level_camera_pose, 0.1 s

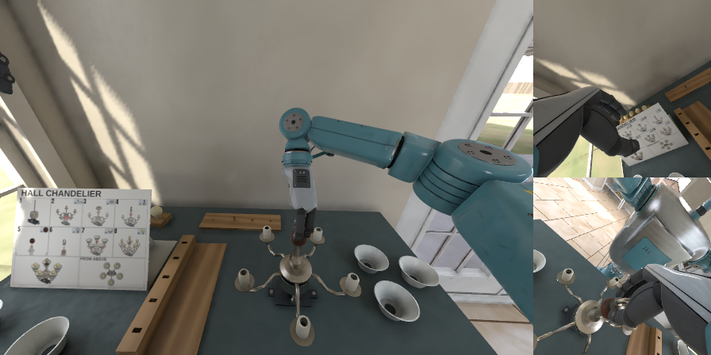R 78 285 308, 1 100 7, -6 7 -100, 24, tips 15 28 125, 21 66 125, 4 66 125. L -406 -2 274, 0 100 0, 18 0 -98, 50, tips 15 -14 125, 21 -79 125, 4 -80 126. Base. Head -11 27. Camera 547, 0 46 89, 100 0 0
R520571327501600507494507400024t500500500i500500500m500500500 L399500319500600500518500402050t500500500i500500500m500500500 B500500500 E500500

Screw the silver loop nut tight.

R519571327501600507494507400016t500502500i500495500m500495500
